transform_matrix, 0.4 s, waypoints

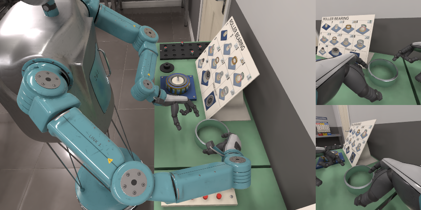R 525 -227 936, -37 53 -76, 82 57 0, 57, tips 15 -2 124, 15 96 125, 6 44 74. L 445 -113 935, 37 -53 -76, -82 -57 0, 57, tips 15 2 124, 15 -96 125, 6 -44 74. Base. Camera 310 -644 1637, 3 67 -75, 100 -8 -4
right matrix: -0.440 0.818 -0.370 0.525 0.623 0.575 0.530 -0.227 0.646 0.003 -0.763 0.936; gripper: 0.057; thumb: 0.015 -0.002 0.124; index: 0.015 0.096 0.125; middle: 0.006 0.044 0.074
left matrix: 0.439 -0.819 0.370 0.445 -0.625 -0.574 -0.529 -0.113 0.646 0.001 -0.763 0.935; gripper: 0.057; thumb: 0.015 0.002 0.124; index: 0.015 -0.096 0.125; middle: 0.006 -0.044 0.074
base: 0.000 0.000 0.000

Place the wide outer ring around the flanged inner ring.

right matrix: -0.439 0.818 -0.372 0.526 0.623 0.575 0.530 -0.227 0.648 0.001 -0.762 0.936; gripper: 0.056; index: 0.015 0.095 0.125
left matrix: 0.440 -0.819 0.369 0.447 -0.625 -0.574 -0.528 -0.113 0.644 0.002 -0.765 0.935; middle: 0.006 -0.044 0.073
base: 0.040 -0.027 0.102
